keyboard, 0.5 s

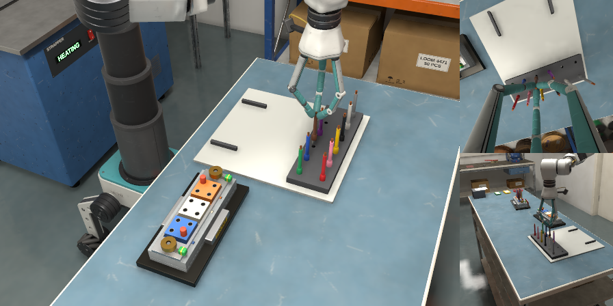R 148 635 819, 0 100 0, 97 0 24, 3, tips 0 -7 199, 5 3 199, -8 5 199. Base. Camera 754, -3 67 74, 100 5 0

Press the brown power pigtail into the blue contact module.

> a70 r55 s61 x3
